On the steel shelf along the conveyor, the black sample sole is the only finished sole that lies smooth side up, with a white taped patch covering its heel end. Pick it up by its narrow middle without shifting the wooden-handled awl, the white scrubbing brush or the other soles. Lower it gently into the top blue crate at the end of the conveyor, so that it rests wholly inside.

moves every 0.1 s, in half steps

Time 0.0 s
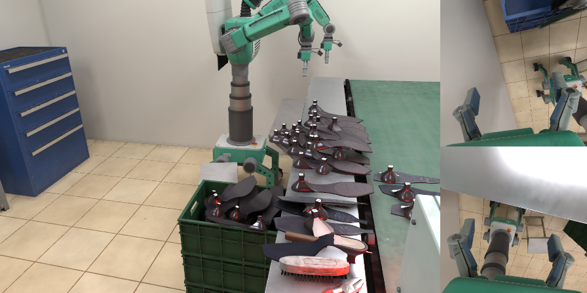C524 R617626771500600500475500403116e586533701 L676630872500600500475500403116e617514877

R498498499 L498496499
L490476486
L479446465
L470418447
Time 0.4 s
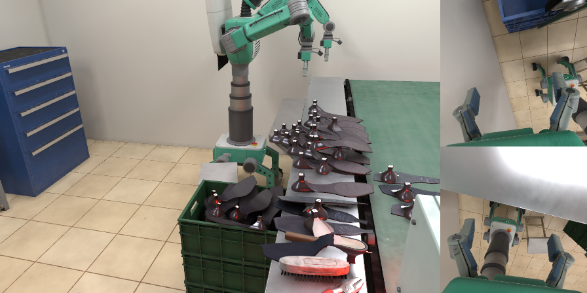C524 R617626771500600500475500403116e586533701 L674624868500600500475500403116e614511876

R495496497 L464406441
L465408444
L469418449
L479442463
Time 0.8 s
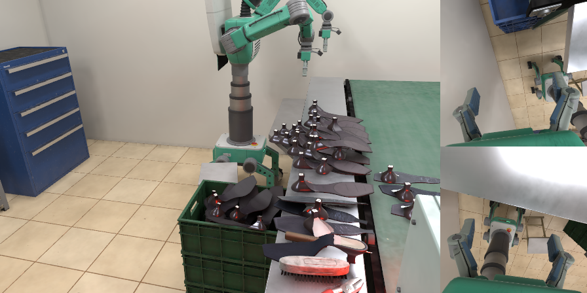C524 R617626770500600500475500403116e586533701 L667607857500600500475500403116e603500869

L490472482
hold
hold
hold
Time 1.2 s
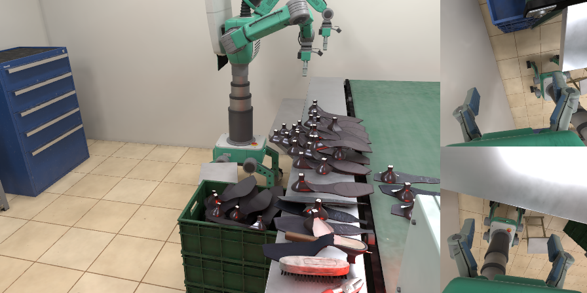C524 R617626770500600500475500403116e586533701 L667605856500600500475500403116e601498869

hold
L497494498
L495492497
hold
hold
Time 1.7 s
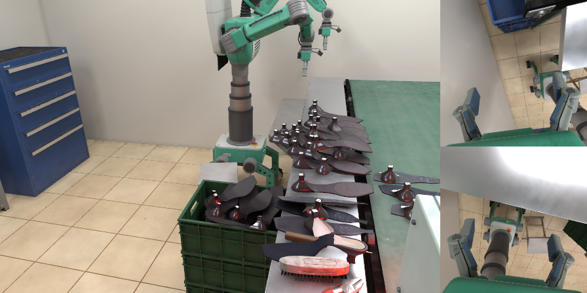C524 R617626771500600500475500403116e586533701 L667605856500600500475500403116e600498869

hold
hold
B496501500
B488504500
B477507500
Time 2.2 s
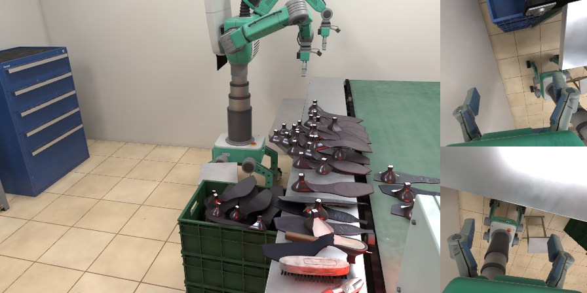C524 R614626771500600500475500403116e585533702 L665605857499600500475500403116e599498870

B467510500
B457513500
B448515500
B442517500
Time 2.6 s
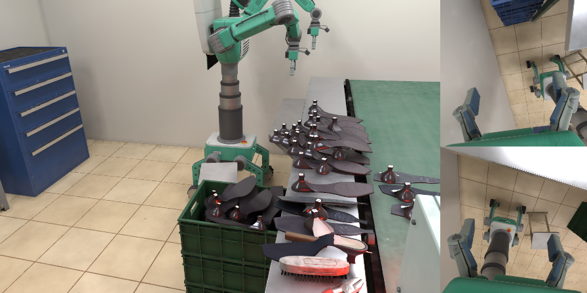C524 R598626781500600500475500403116e570533711 L648605867500600500475500403116e584498878

B436519500
B433520500
B431520500
B431520501
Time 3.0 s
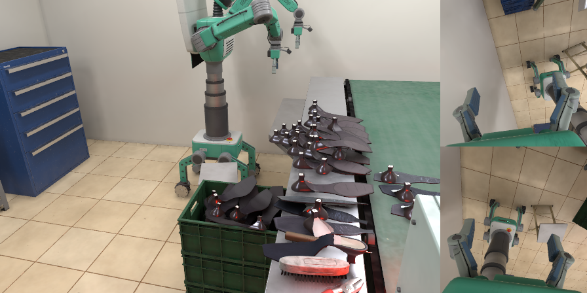C524 R573626796500600500475500403116e546533725 L623605882500600500475500403116e560498893

B433519501
L498496499 B437518500
B442517500
B449515500
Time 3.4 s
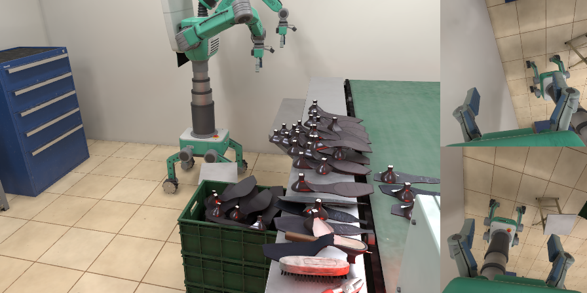C524 R551626810500600500475500403116e523533739 L601605895500600500475500403116e537498906

B457513500
B466510500
B477507500
B488503500
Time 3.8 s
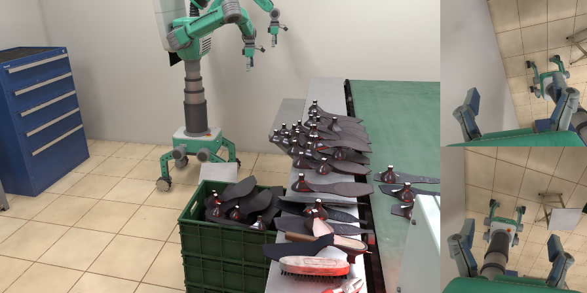C524 R539625817500600500475500403116e510533746 L589604902500600500475500403116e524498914

B494500500
B490496500
B479492499
B467487499
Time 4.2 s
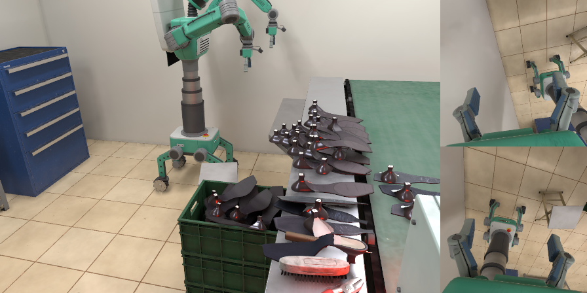C524 R536626816499600500475500403116e504533746 L586605901499600500475500403116e518498914

B458483498
B449480498
B442478498
B437476498
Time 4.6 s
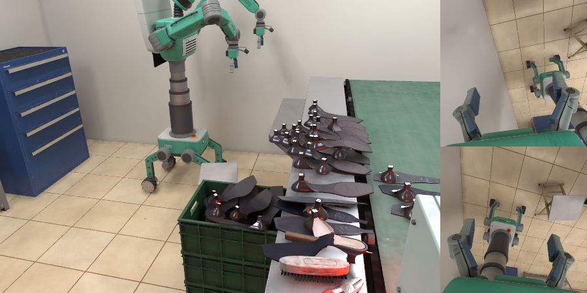C524 R514626813500600500475500403116e483533743 L564605898499600500475500403116e497498911

B435475497
B435475497
B436475497
B439477497
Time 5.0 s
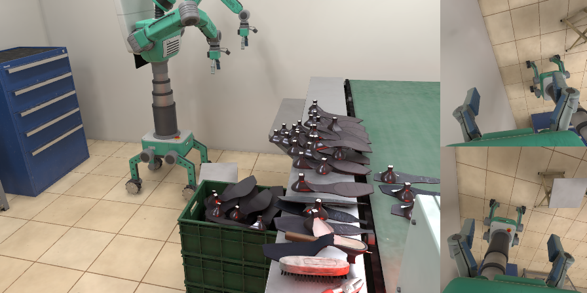C524 R482626808500600500474500403116e454533740 L533604893500600500474500403116e470498907

B444479498
B452482498
B461485498
B472489499
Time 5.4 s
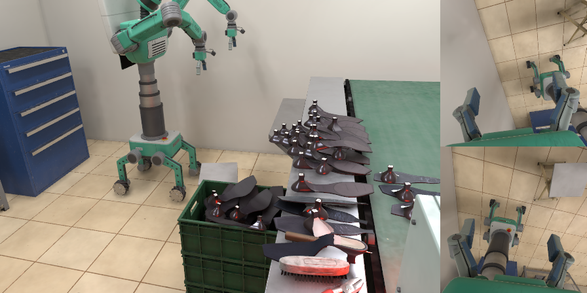C524 R462626806500600500473500404116e432533738 L513604890500600500473500404116e449498905

B483493500
B493496499
B499495498
B501488496
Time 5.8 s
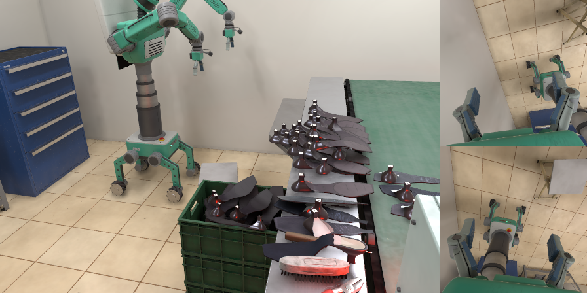C524 R459626805500600500473500404116e427533736 L511605889500600500473500404116e444498903

B501479494
B501470492
B501462490
B500455487
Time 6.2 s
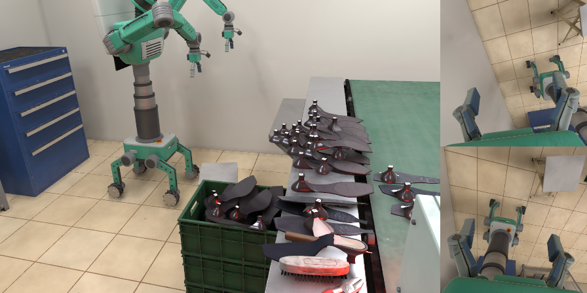C524 R454626790500600500471500404116e421533723 L509605873500600500471499404116e443498890

B500449485
B500444483
B500438482
B499434480
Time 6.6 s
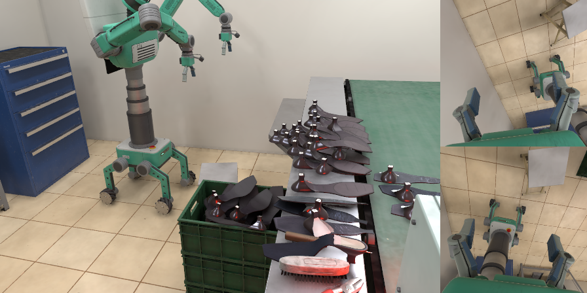C524 R445626763500600500466500406116e410533699 L503605843500600500466500406116e439498865

B499430479
B499427478
B500425478
B500424477
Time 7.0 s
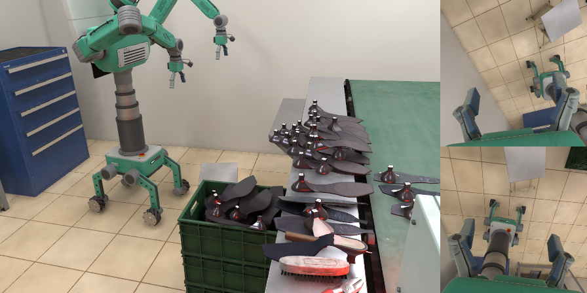C524 R432626729500600500460500408116e393533669 L495604805500600500460500408116e432498832

B499424477
B499424478
B500426478
B500430479
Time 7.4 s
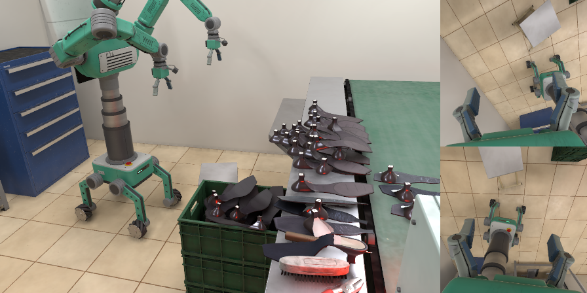C524 R416626695500600500454500411116e373533638 L483604767500600500454500411116e422498799

B499434480
B499438482
B500443483
B500448485
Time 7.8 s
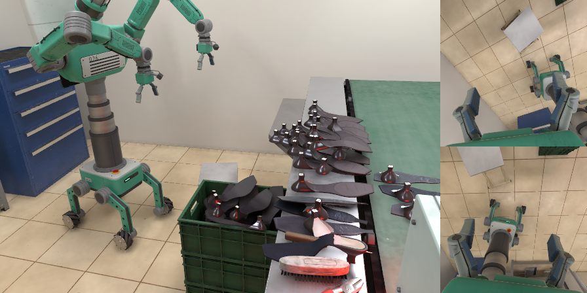C524 R401626669500600500450500413116e355533613 L472604738500600500450500413116e413498771

B500455487
B500462489
B500471491
B500478493
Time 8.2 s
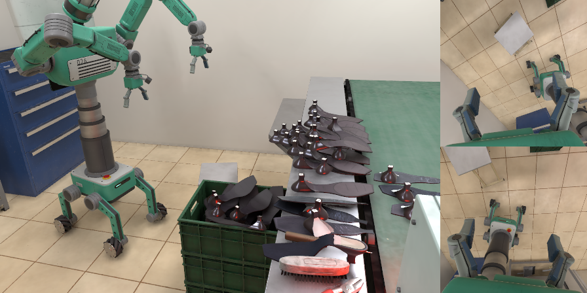C524 R392626654500600501447501415116e343533598 L465604720500600500447500415116e406498754

B500487496
B501494498
B503497499
B507495498
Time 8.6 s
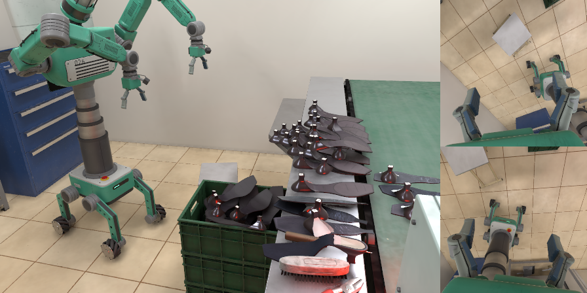C524 R391626652500600500447500415116e341533595 L465605717500600500447500415116e406498750

B511490496
B516485494
B521480493
B526477492
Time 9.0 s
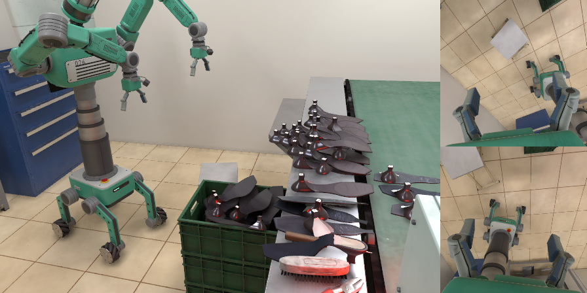C524 R393626641500600500445500416116e341533586 L467605706500600500445500416116e408498740

B530473490
B534470489
B538467488
B542464486
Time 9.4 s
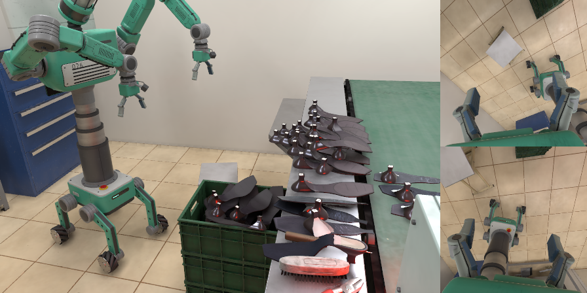C524 R395626620500600500443500418116e342533568 L472604682500600500443500418116e413498720

B545461484
B548457484
B550455483
B553452482
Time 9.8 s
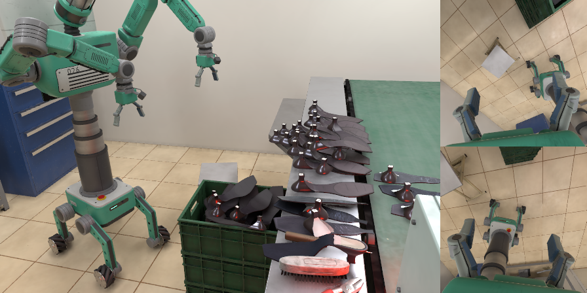C524 R398626590500600500439500421116e342533542 L478605649500600500439500421116e421498691

B554451481
B556449481
B557449481
B558448480
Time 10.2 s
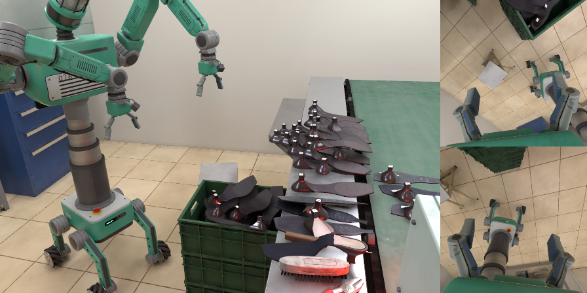C524 R399626556500600500435500424116e341533511 L482605610500600500435500424116e427498655

B558447480
B558447480
B558448480
B557449480
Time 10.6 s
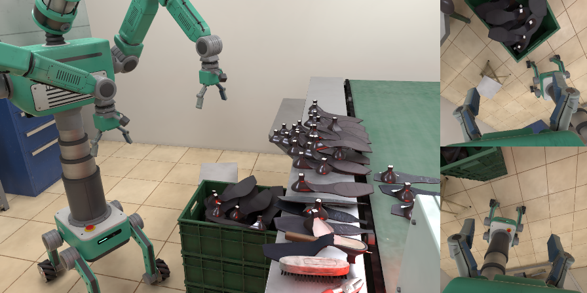C524 R399626520500600500430500428116e338533479 L485605569500600500430500428116e433498618

B556449481
B554451482
B553452482
B551455483
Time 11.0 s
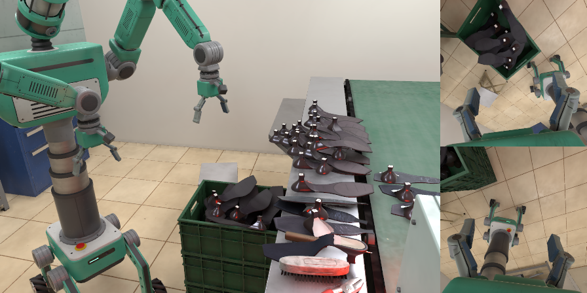C524 R396626487500600500427500432116e334533448 L485605531500600500427500432116e435498582

B548457484
B545460484
B541463486
B538466487
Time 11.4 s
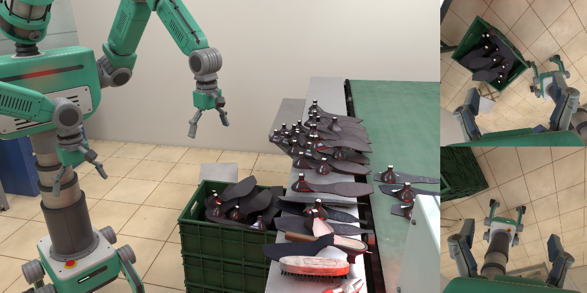C524 R393626460500600500424500435116e329533424 L483605501500600500424500435116e437498553

B534470488
B530473489
B525477491
B521481493
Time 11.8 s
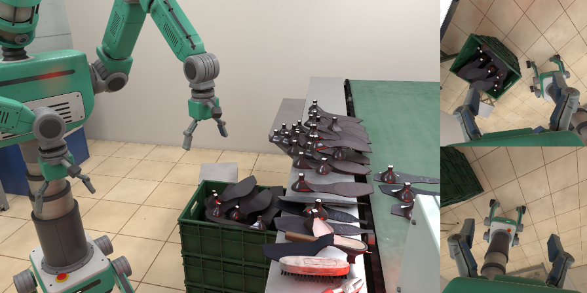C524 R390626442500600500422500437116e325533407 L481604480500600500422500437116e436498533

B517486495
B512490496
B507494498
B504497499
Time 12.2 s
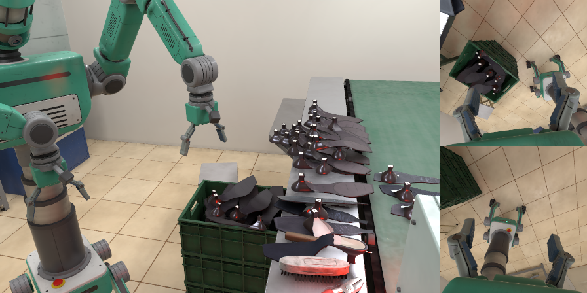C524 R389626436500600500422500438116e323533400 L481604473500600500421500438116e436498525

B509499499
B520501498
B534501498
B546501497
